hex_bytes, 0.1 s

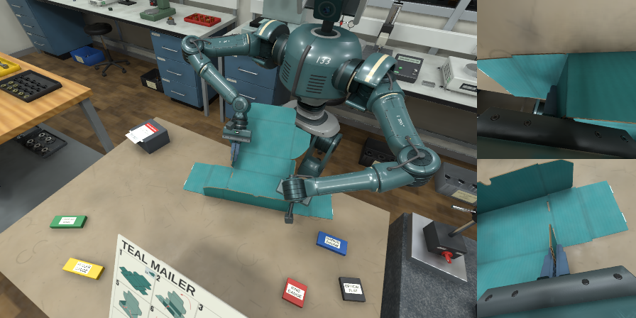R 2 669 621, -12 82 -56, -98 0 22, 2. L 224 690 465, 26 83 49, -87 -2 50, 2. Base. Camera 719, 2 74 68, 100 -3 0

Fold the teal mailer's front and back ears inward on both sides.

8297FE8198087067F1FFF800800800800800800FFF800800800
